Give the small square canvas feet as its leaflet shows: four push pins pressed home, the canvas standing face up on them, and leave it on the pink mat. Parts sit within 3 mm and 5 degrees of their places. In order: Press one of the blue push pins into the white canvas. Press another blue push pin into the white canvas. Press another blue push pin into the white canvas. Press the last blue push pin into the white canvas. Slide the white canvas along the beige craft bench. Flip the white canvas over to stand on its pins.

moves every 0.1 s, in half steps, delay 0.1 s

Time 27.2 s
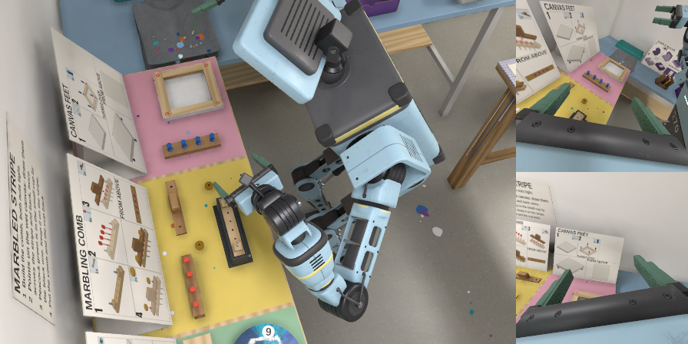C559 R441736532411527464456466583110e511764613 L480767408447540575578487562110e548806341

hold
B500501501
B498505503
B496509507
B495514510
B494519513
B492523516
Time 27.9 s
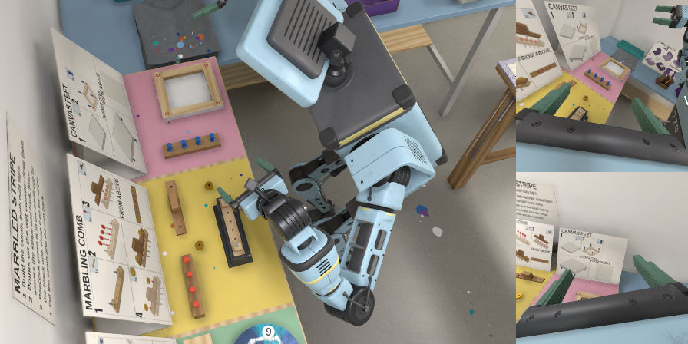C559 R443736525412527462454466582110e511764606 L485767403446540574576487563110e556806335

B490526519
B489529521
B488532523
B487534524
B487536526
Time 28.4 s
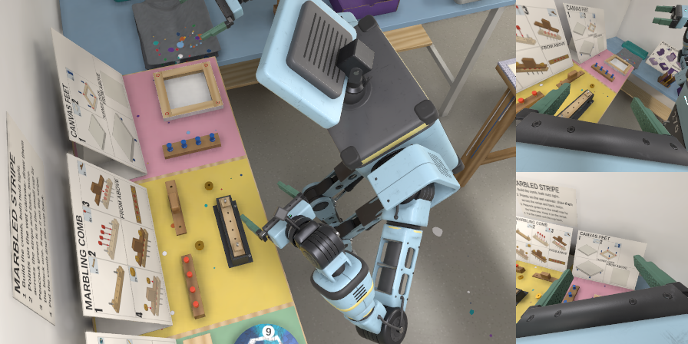C559 R450736502415527455448466578110e511764587 L501767383440540569571487569110e578806320

B486537526
B486537527
B486537527
B486536526
B487535525
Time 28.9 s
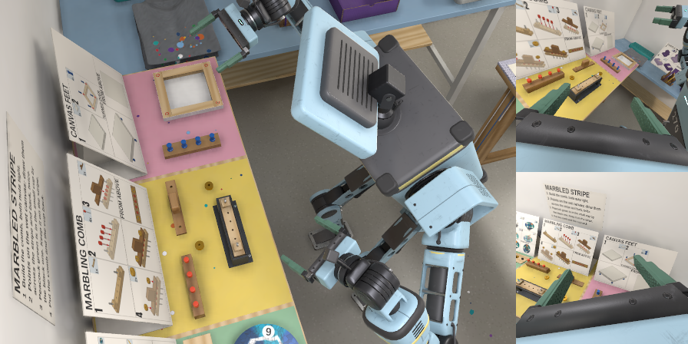C559 R461736472420527447440466573110e514764563 L524767359433540563564487576110e607806305

B488533524
B489531522
B490528520
B491524518
B492520515
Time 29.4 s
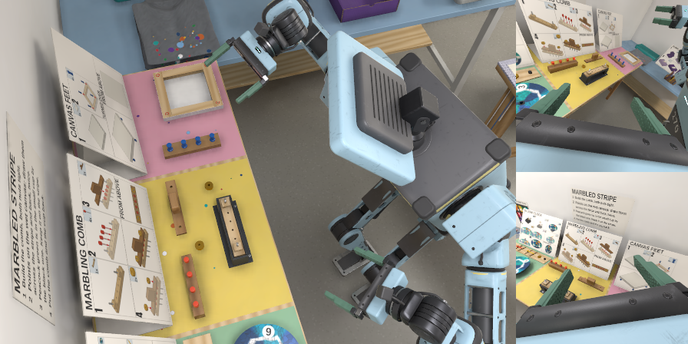C559 R473736449424527440434466568110e518764544 L546767341428540557557487581110e632806294

B494517512
B496513509
B497508505
hold
hold
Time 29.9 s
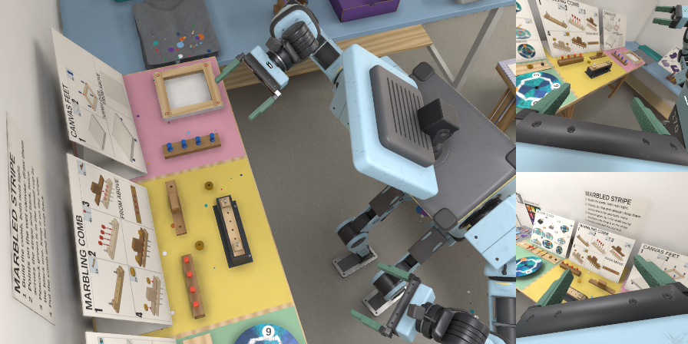C559 R479736439427527438432466565110e520764538 L555767334426540555554487583110e641806291

hold
hold
hold
hold
hold
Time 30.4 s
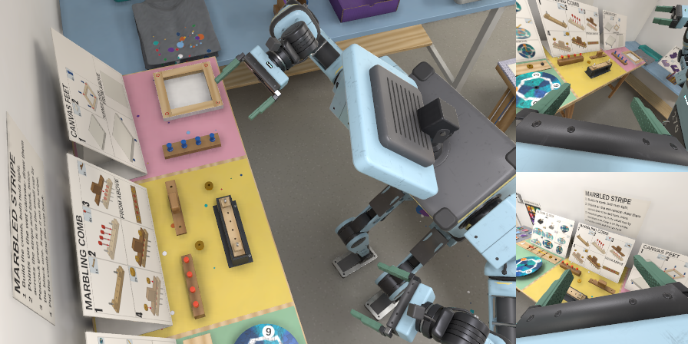C559 R479736440427527438432466565110e520764538 L555767334426540555555487583110e641806291

hold
hold
R482524511500508494460
R461550525498516487460
R447572536497520482460
R443582541498524480460
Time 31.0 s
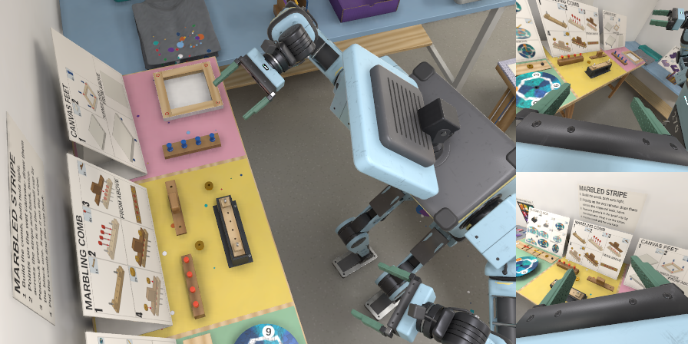C559 R473743443424531443435471571086e518773537 L555767334426540555555487583110e641806291

R447588542496526480460
R451590543496526480500
R456594545496528478500
R465598546498528479500
R474600542498526479500
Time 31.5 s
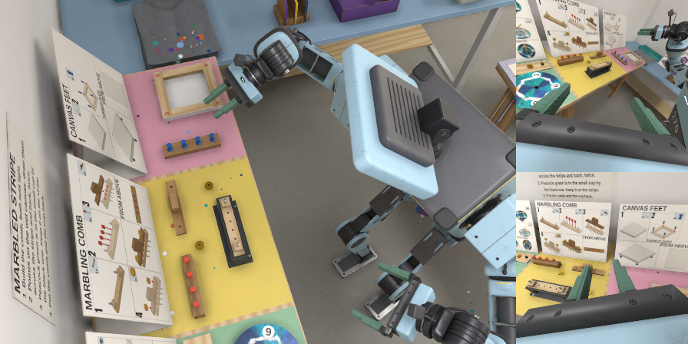C559 R460768455420545460450486585039e519794535 L555767334426540555555487583110e641806291

R483600541496526478500
R489602541496526480500e532560498
R496604539498526480500
R506606535498524480500
R509602530497522482500
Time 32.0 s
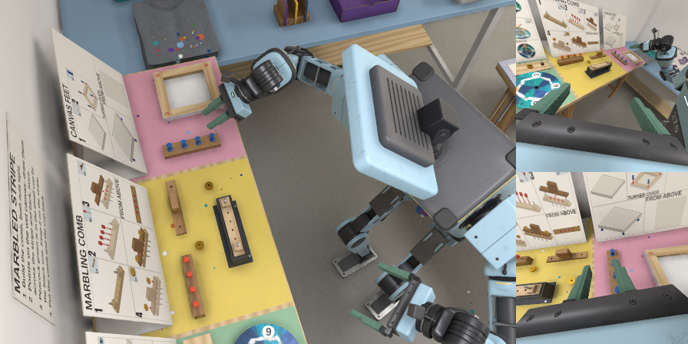C559 R456796466423559477469496595039e528811533 L555767334426540555555487583110e640806291

R511584524498518485500
R511562518499514489500
R507536511500508494500
R503516505
hold
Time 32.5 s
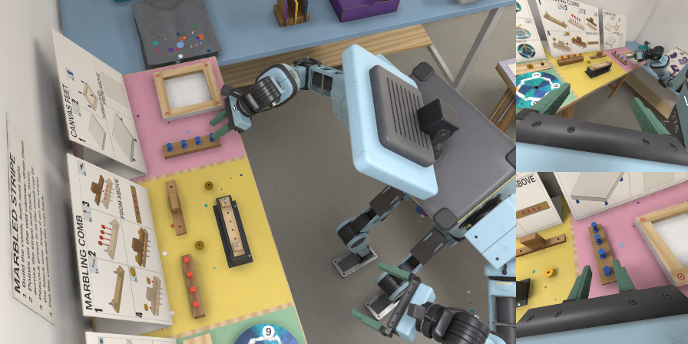C559 R459814471427567486481500598039e535819533 L555767334426540555555487583110e640806291

R500502500
hold
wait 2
R494516500
R487534502500502500500
R486542504
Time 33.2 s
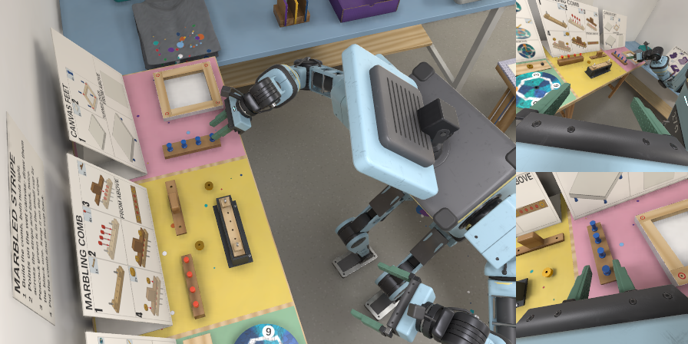C559 R458816471427567486482500598039e536820533 L555767334426540555555487583110e640806291

R489538503
R494522500
R498508499
hold
hold
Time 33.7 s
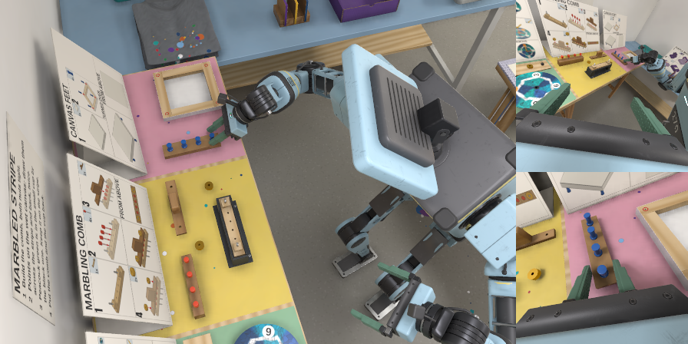C559 R456823471427567487482500598039e538822532 L555767334426540555555487583110e640806291

R500500500500500500461
hold
hold
hold
hold
hold
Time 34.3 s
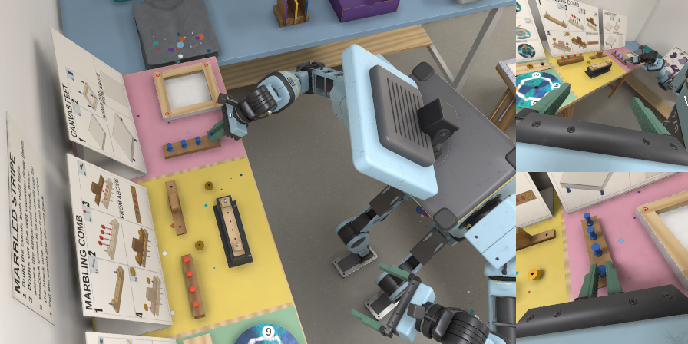C559 R456823471427567487482500598015e538822532 L555767334426540555555487583110e640806291

R500488500
R500468500
R497458518500504500500
R490462551500510500500
R486476579500514500500
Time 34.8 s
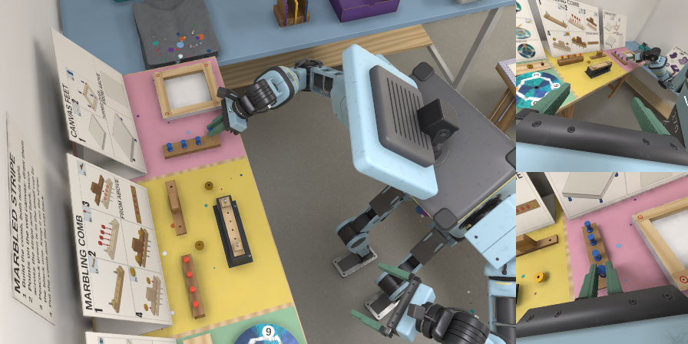C559 R455815476427567489485500599015e537820533 L555767334426540555555487583110e640806291

R485492594500516500500
R483502600500518500500
R483504602500518500500
R483504602502518501500
R483504602502518501500
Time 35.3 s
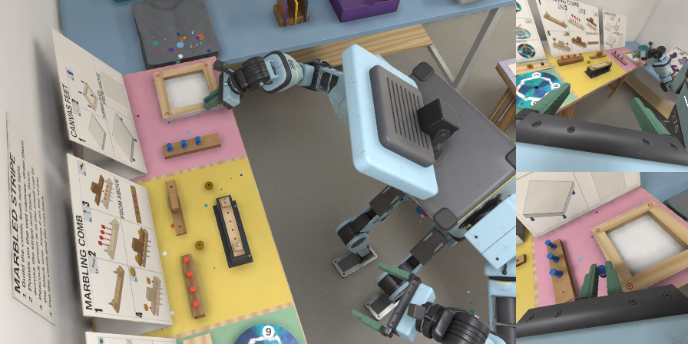C559 R450815503426567500501500600015e545823534 L555767334426540555555487583110e640806291

R483504602500520500500
R483504602500520500500
R483504600502518501500
R484502598502518501500
R486502586500516500500
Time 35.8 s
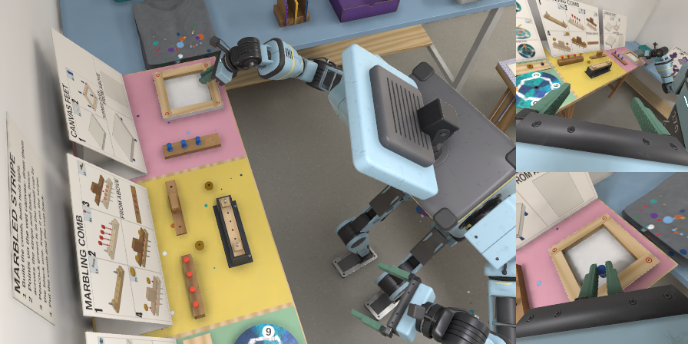C559 R446816530427567513518500598015e548823536 L555767334426540555555487583110e640806291

R490502566500512500500
R493502544500508500500
R497500522
R499498510
hold
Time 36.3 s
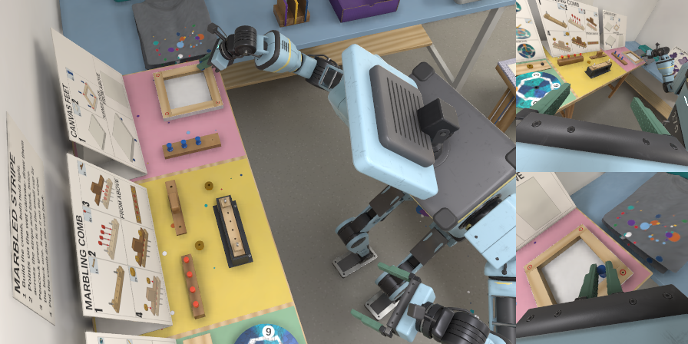C559 R444816541428567517524500597015e548822536 L555767334426540555555487583110e640806291

R500500500
hold
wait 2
R504502520
R509504538
R511506539
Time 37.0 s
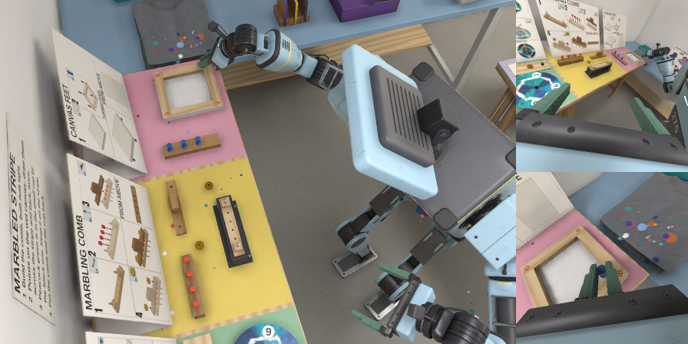C559 R445817545428568517524500597015e549822537 L555767334426540555555487583110e640806291

R509506530
R505510518502502501500
R501514509
R499516502
R500518500
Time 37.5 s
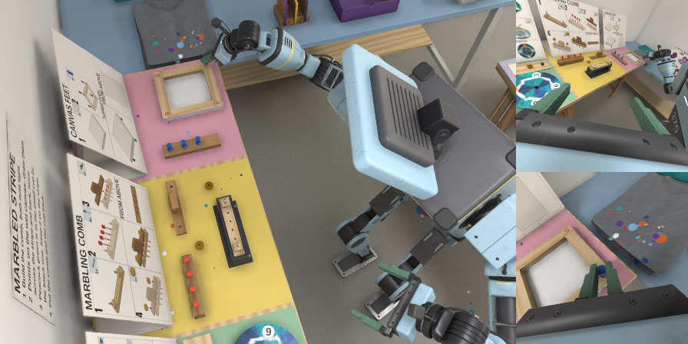C559 R446820550428567518525500597015e552823536 L555767334426540555555487583110e640806291

R500512500
hold
hold
R500516500
R500528500
R500534500
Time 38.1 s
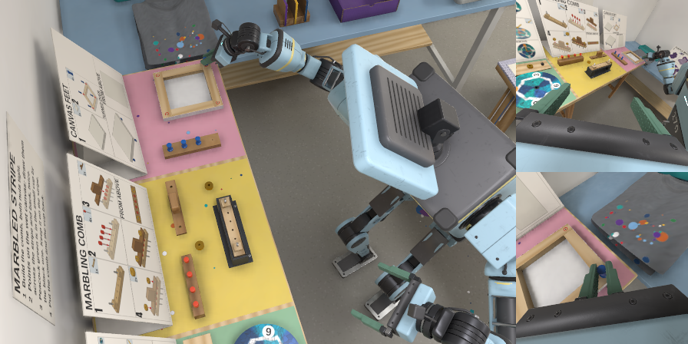C559 R446822550427566519525500597015e553825536 L555767334426540555555487583110e640806291

R500540500
R500536500
R500530500
R500520500
R500508500
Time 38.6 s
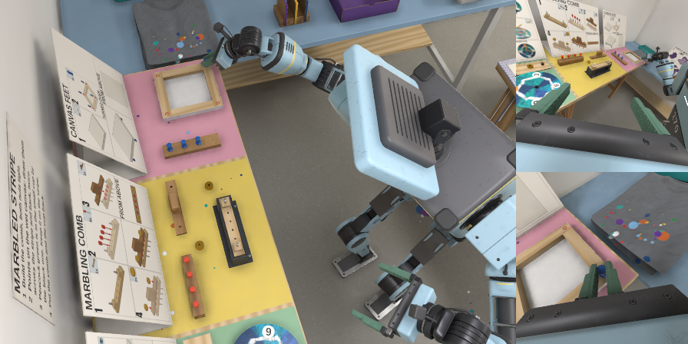C559 R446823549426565519525499597015e554826535 L555767334426540555555487583110e640806291

R500500500
R500498500
R500500500
R500504500
hold
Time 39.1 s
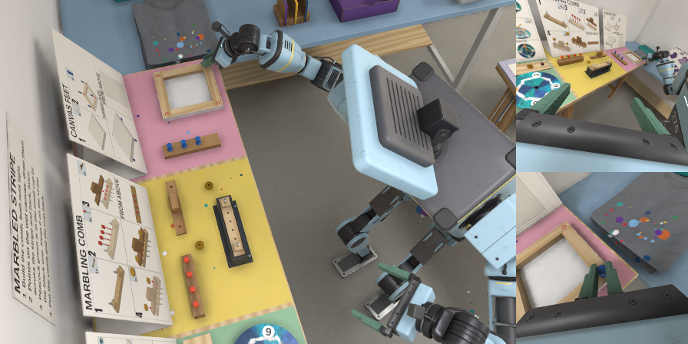C559 R446823550428567518525500597015e553825536 L555767334426540555555487583110e640806291

hold
R500504500498500499523
hold
hold
R500500500
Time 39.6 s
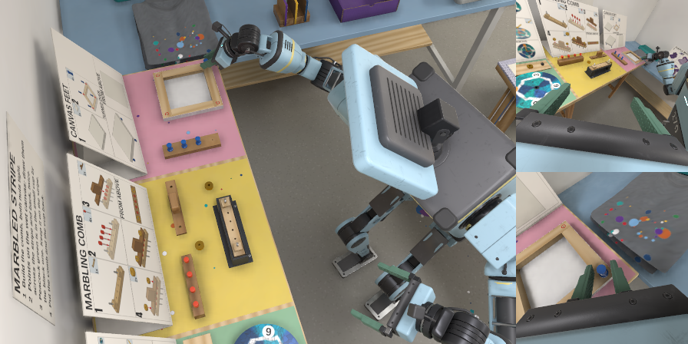C559 R446823550428567518525501597038e553825536 L555767334426540555555487583110e640806291

R500496500
R500472500
R500448492500498500500
R499450462502494501500
R499468430500488500500
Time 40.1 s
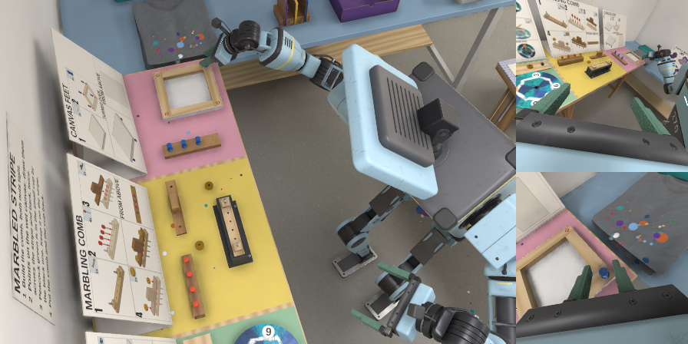C559 R446816548428567517524501597038e550822537 L555767334426540555555487583110e640806291

R499484410500486500500
R500496399501484498500
R501500398501484498500
R501500398500484500500
R501500398500482500500
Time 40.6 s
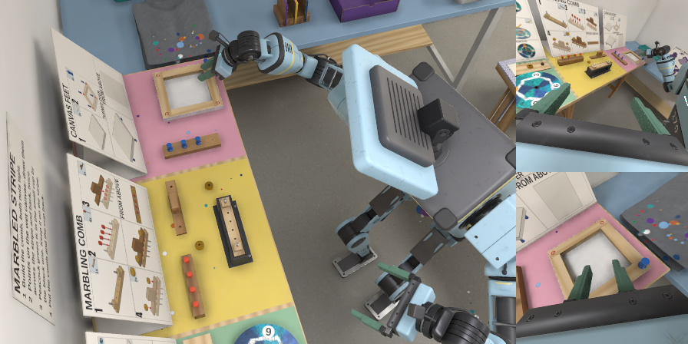C559 R446813523426567508510500599038e547821537 L555767334426540555555487583110e640806291

R501502396500482500500
R499502395498484499500
R499500397498484499500
R501500398500482500500
R501500398500482500500
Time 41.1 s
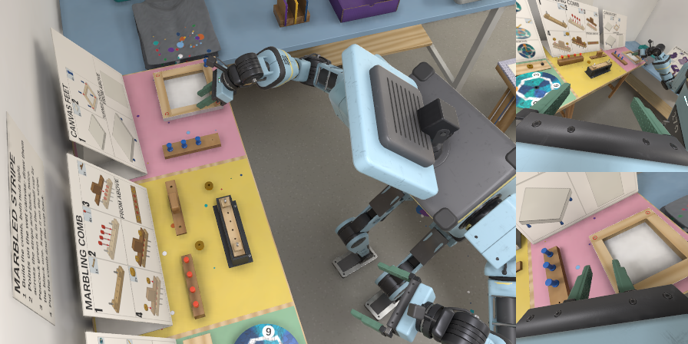C559 R446813494426567496495500600038e538817536 L555767334426540555555487583110e640806291

R501500398500484500500e453478489
R501504402498484499500
R497516422498486499500
R493530448500490500500
R489544474
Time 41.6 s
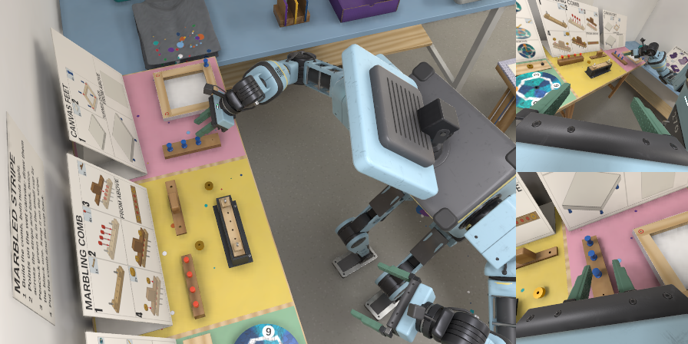C559 R446816470427567487481499598038e528812533 L555767334426540555555487583110e640806291

R490546491
R494530498
R497510501
hold
R500500500
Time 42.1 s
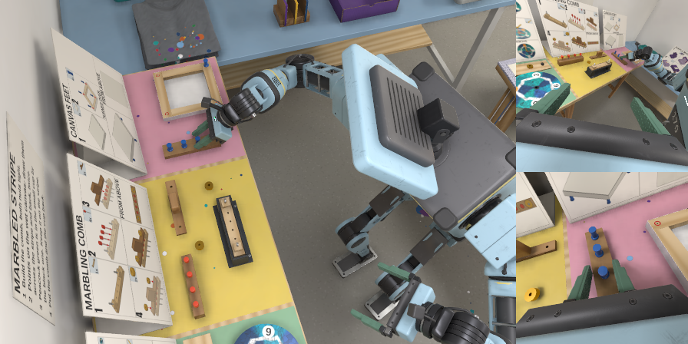C559 R445823468427567486480499598038e529814532 L555767334426540555555487583110e640806291

R500500500500500500463
hold
hold
hold
R500496500
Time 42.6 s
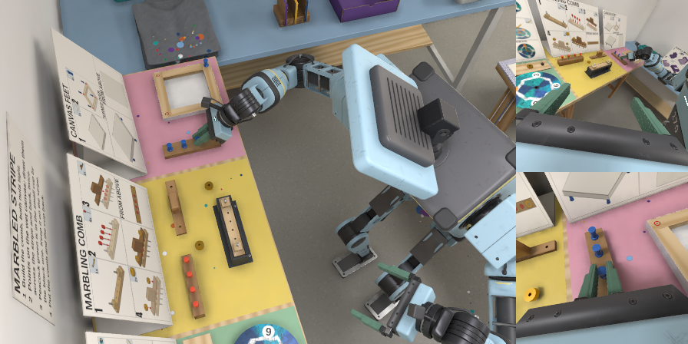C559 R445823468427567486480499598015e529814532 L555767334426540555555487583110e640806291

R500478500
R501460504500502500500
R509460524500508500500
R519474548500514500500
R526490571498522499500
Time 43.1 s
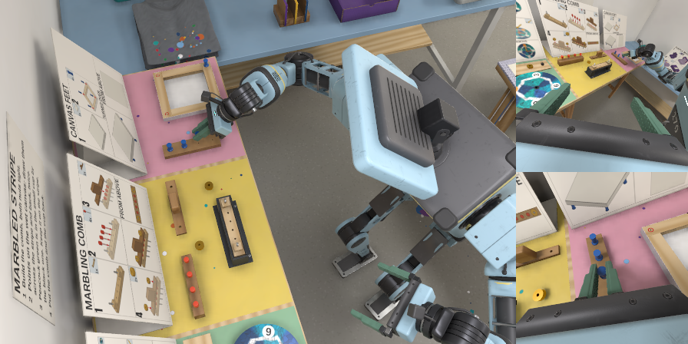C559 R446816471427567488484500599015e529813533 L555767334426540555555487583110e640806291

R531502587500528500500
R534508592500530500500
R533508590500528500500
R527506574500524500500
R519506552503520499500
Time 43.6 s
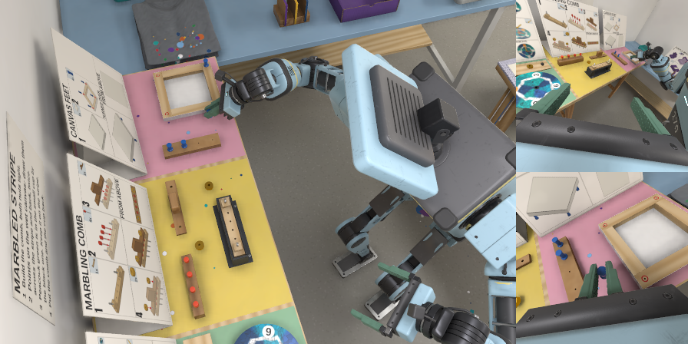C559 R454816494426567505508501600015e544822535 L555767334426540555555487583110e641806291

R511504531
R505500516500504500500
hold
hold
hold
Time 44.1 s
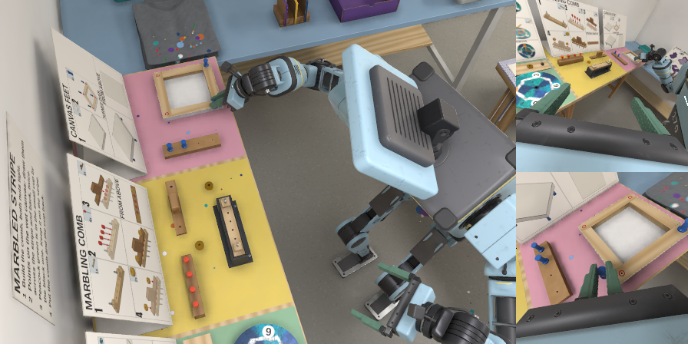C559 R457817500427567511515501599015e546823535 L555767334426540555555487583110e640806291

hold
hold
R502500520
R505502537
R504504539
R503506530
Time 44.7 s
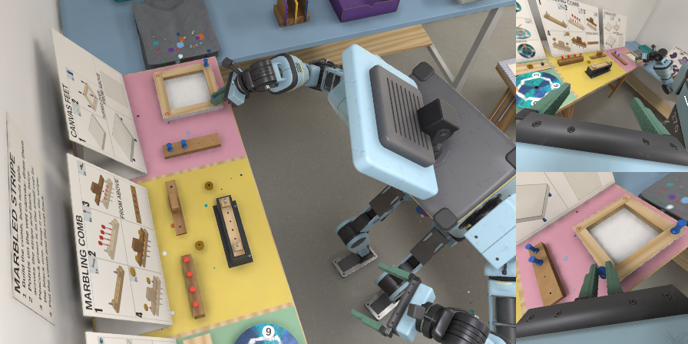C559 R457817506427567510515501599015e550824535 L555767334426540555555487583110e640806291

R501510517
R500512508
R501516503
R502518501
R500512500
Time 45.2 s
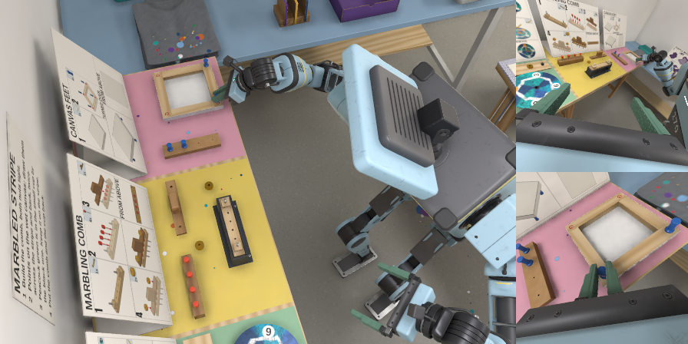C559 R458821508427567511515501599015e554826535 L555767334426540555555487583110e640806291

hold
R500506500
hold
R500508500
R500516500
R500526500
R500532500
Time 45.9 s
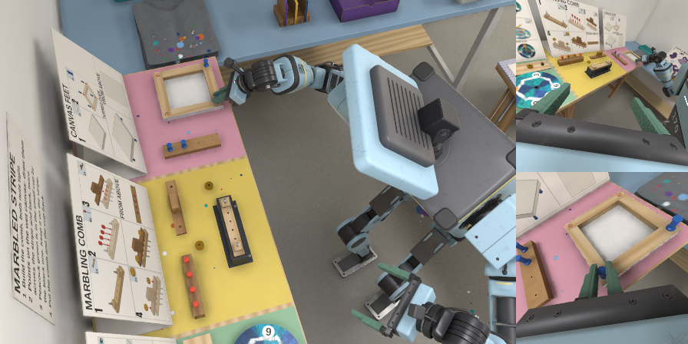C559 R458822508426566511515500599015e555827534 L555767334426540555555487583110e641806291

R498538499
R498532499
hold
R498518499
R498506499
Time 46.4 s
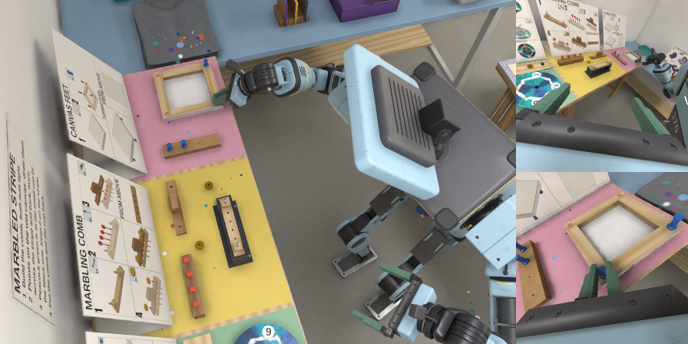C559 R458823508425565511515500599015e556828534 L555767334426540555555487583110e641806291

R498500499
R500496500
R500500500
R500504500
hold
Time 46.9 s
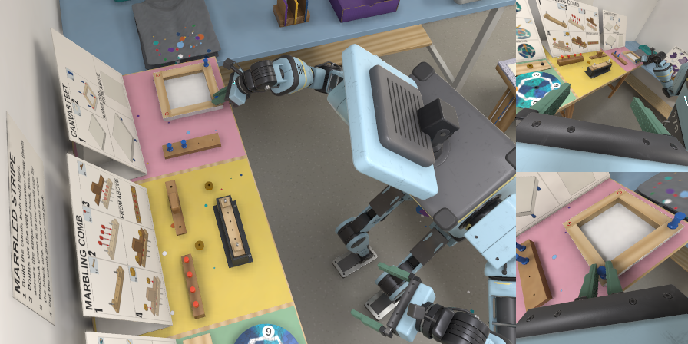C559 R458823508427567511515501599015e555827534 L555767334426540555555487583110e640806291

R500504500
hold
hold
R500504500501500498523
hold
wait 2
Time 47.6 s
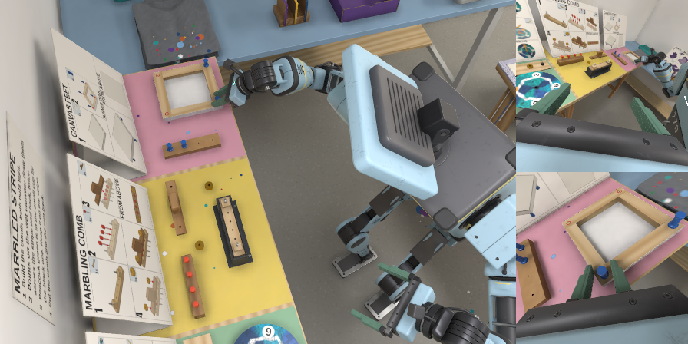C559 R458823508427568511515500599038e555827534 L555767334426540555555487583110e640806291

hold
hold
R498486499
R499458497
R490448480499496502500
R476460450499488502500
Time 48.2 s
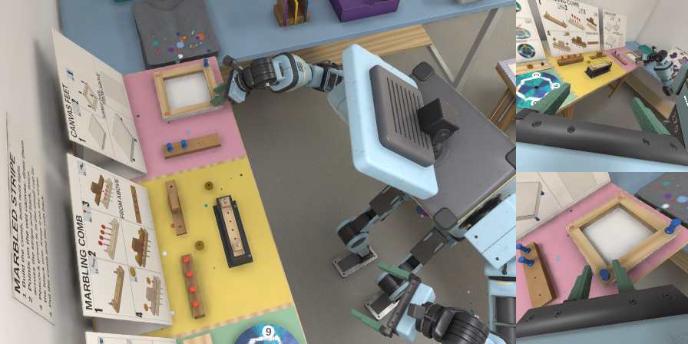C559 R457816507426567510514501599038e550824535 L555767334426540555555487583110e640806291

R463478425499480502500
R456492413499476502500
R454498408501476503500
R454500406501476504500
R454500406499476504500
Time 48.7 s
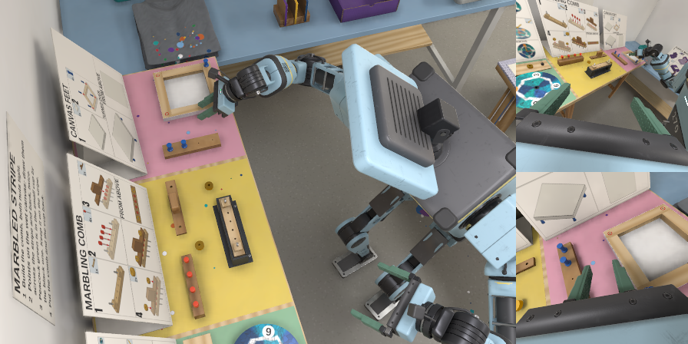C559 R445813484425565495493500600038e534815535 L555767334426540555554487583110e640806291

R456500407499476504500
R460508420499480502500
R468524442499486502500e468474490
R476538463497492501500
R485548483
